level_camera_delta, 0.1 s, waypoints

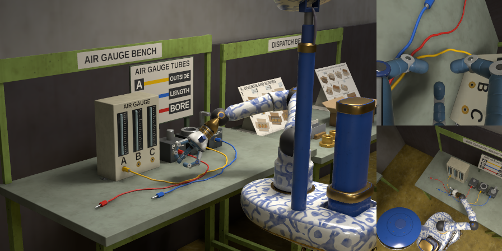R -37 724 2139, -66 64 -38, -71 -39 58, 36, tips 0 -26 132, 22 13 133, -22 13 133. Base. Camera 1671, 0 26 97, 100 0 0

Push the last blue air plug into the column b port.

R456529398504470494501t500500501i500500500m499501500 B500500500
